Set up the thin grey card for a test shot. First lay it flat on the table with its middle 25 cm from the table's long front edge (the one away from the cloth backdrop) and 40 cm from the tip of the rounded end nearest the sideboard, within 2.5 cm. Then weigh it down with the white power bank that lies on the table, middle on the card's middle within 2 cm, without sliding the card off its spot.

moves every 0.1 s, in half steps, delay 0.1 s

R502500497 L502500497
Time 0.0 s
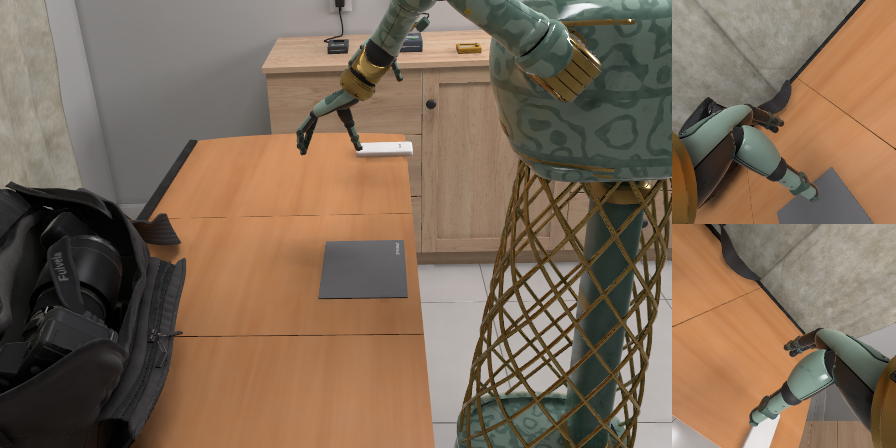C527 R517608629500600500400500506081t513490603i518589604m503590605e557527596 L491618554500600500600500494081t513510603i518411604m503411605e537540514

Lt506497501i500497499m500499500
Lt531478501i501492497m500492499
Lt549452489i503479488m500481496
Lt544430472i504473481m500470487
Lt512423460i504476481m500470483
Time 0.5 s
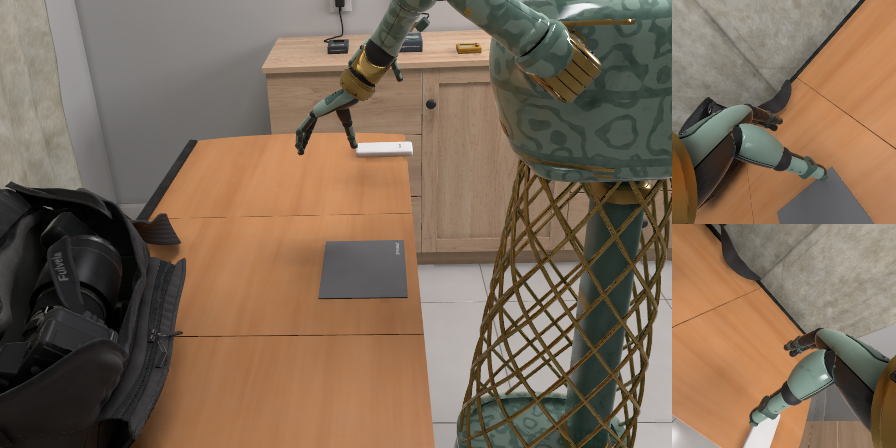C527 R517609629500600500400500506081t513490603i518589604m503590605e557527596 L491618554500600500600500494078t540494604i519404601m503403605e537540514

Lt491443467i502485486m500483489
Lt483467479i501495494m500491492
Lt488487491i500498497m500496495
Lt492495498i500500499
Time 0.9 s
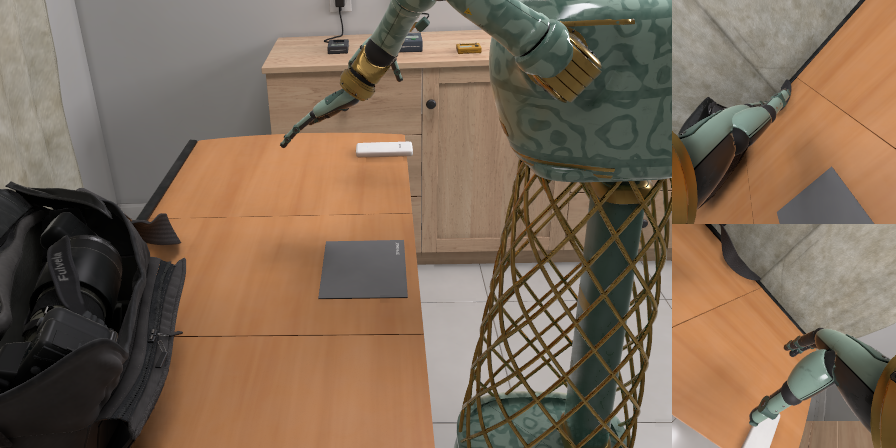C527 R517608629500600500400500506081t513490603i518589604m503590605e557527596 L491618554500600500600500494028t555418565i522380583m503375590e537540514

R503504502500506500500 L504504491500502500500t495498500i500500499
R504510511500514500500 L506512479500508503500
R505518519500522500500 L507522465500514503500i500499499
R506524525502530501500 L509528452500516503500i500499499
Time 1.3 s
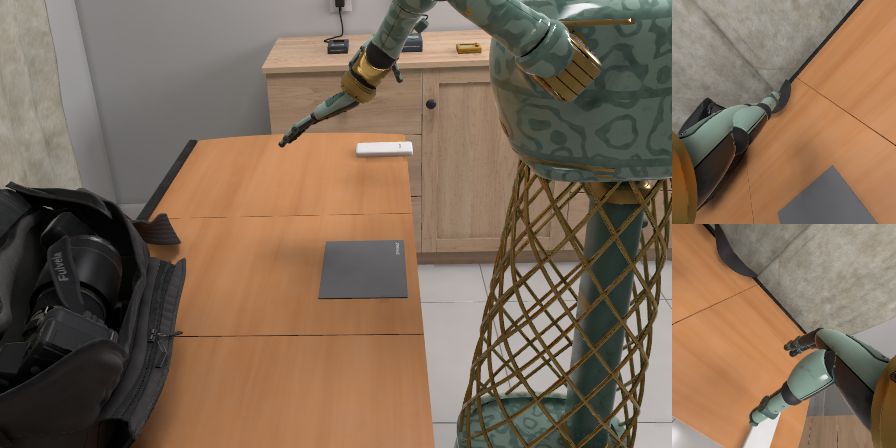C527 R517610630500600500401500511081t513490603i518589604m503590605e556527596 L492619552499600500600501491023t547413562i522383586m503372586e536540512

R508526526502534501500 L511534446499520504500i501497496
R508524526500534500500 L511536443499522504500
R507524528500534500500 L512536441499522504500
R505526529503534500500 L514536443499522504500
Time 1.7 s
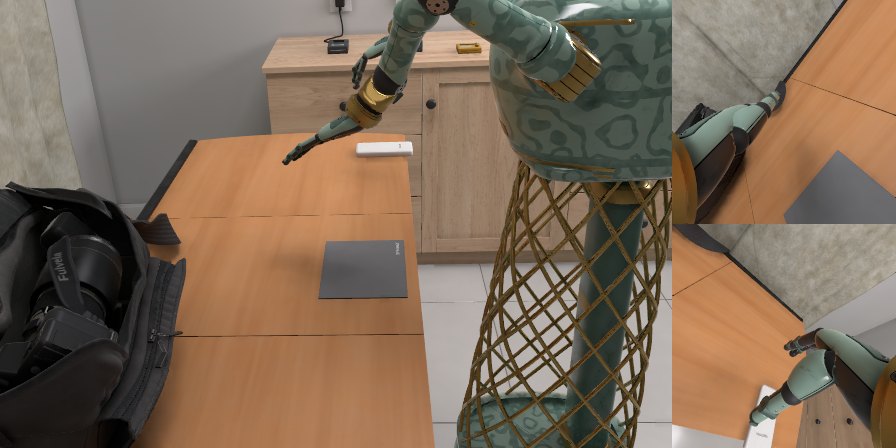C527 R518615636500600499405500532081t513490603i518589604m503590605e551531597 L493625543497600500598503478024t547413563i522382584m503372586e535543500

R508526529503534500500 L513536444499522504500
R507526528500534500500 L511536443499522504500
R505526529500534500500 L511536443496522505500
R507526530502534501500 L511536443496522505500
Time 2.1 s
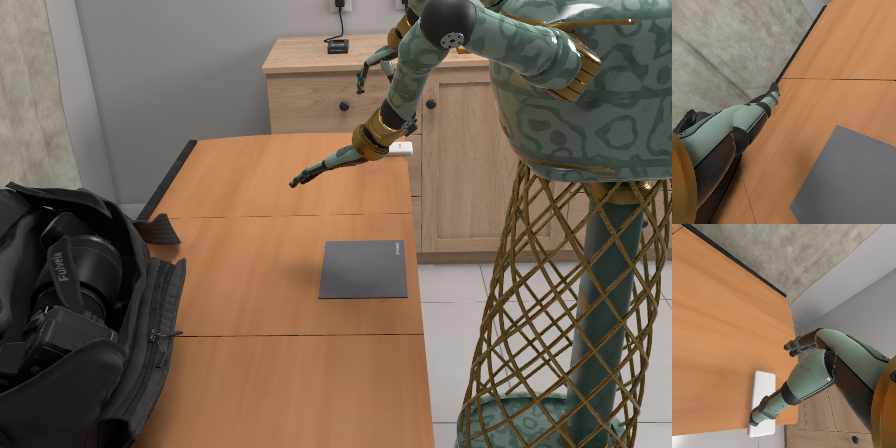C527 R519621643500600500419501559081t513490603i518589604m503590605e545536598 L495634528493600501591507460024t547413563i523382585m503372586e535551484

R507528530502534501500 L511536443499522504500
R507528530500534500500 L513536444499522504500
R508526529500534500500 L514536445499520504500
R508526529503534500500 L517536448499520504500
